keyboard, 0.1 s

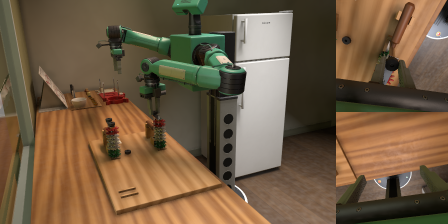R -295 270 1703, 0 100 0, -32 0 95, 110. L -78 402 1317, 2 100 0, 83 -1 55, 25. Base. Camera 580, -1 30 96, 100 4 0

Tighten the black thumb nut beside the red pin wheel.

L> x25
